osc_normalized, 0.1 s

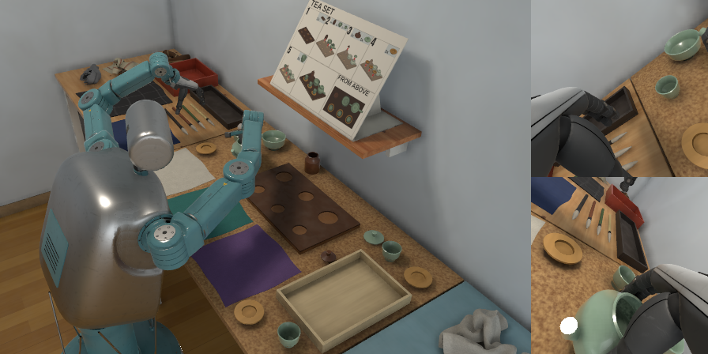R 656 204 78, 3 9 -100, 40 91 9, 86, tips 15 -8 124, 20 93 125, 4 92 125. L 560 439 172, 0 0 -100, -98 -17 0, 96, tips 15 12 123, 21 -106 124, 4 -106 125. Base. Camera -155 -1162 1098, 45 67 -59, 84 -55 1

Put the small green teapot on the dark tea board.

[0.012, -0.067, 0.003, -0.001, 0.000, -0.078, -0.46, 0.000, 0.000, 0.000, 0.000, 0.000, 0.000, 0.000, 0.000, 0.000, 0.000, 0.000, 0.000, 0.000, 0.000, 0.000, -1.00, 0.000, 0.000, 0.000, 0.000, 0.000, 0.000, 0.000, 0.000, 0.000, 0.000, 0.000, 0.000]
